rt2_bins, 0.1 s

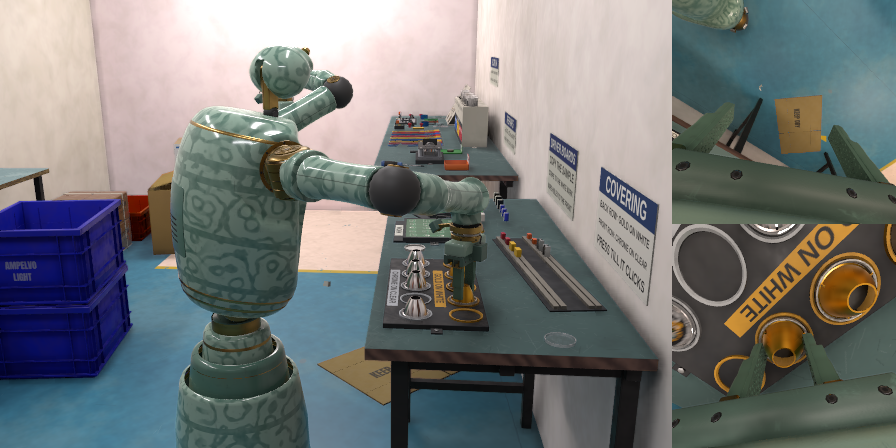R 441 -387 38, -1 -1 -100, 83 56 -1, 43. L 289 544 272, 0 0 -100, 0 100 0, 110. Base. Camera -267 -1584 564, 31 91 -26, 94 -33 -2

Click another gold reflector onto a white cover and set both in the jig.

0 128 128 128 128 128 128 122 128 128 128 128 128 128 0 128 128 128
